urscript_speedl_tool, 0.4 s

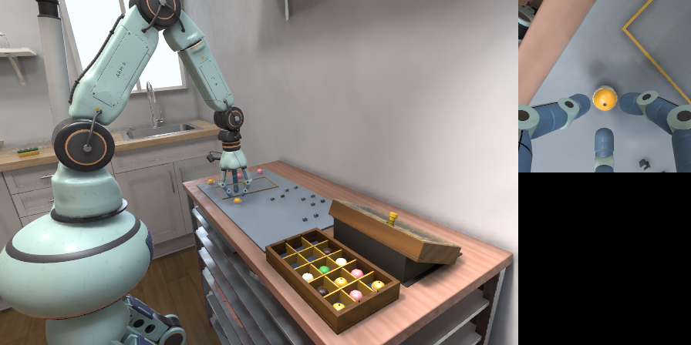R -107 371 909, 0 100 -1, 81 1 59, 31, tips 0 -23 147, 21 12 147, -20 11 147. Base. Camera 425, -2 32 95, 100 8 0

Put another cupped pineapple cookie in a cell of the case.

speedl(in_tool([0.001, 0.000, 0.010, 0.00, 0.00, 0.00]), a=5)
rq_move(199)
set_thumb([0.000, 0.000, 0.000])
set_index([0.000, 0.000, 0.000])
set_middle([0.000, 0.000, 0.000])
set_base([0.000, 0.000, 0.000])
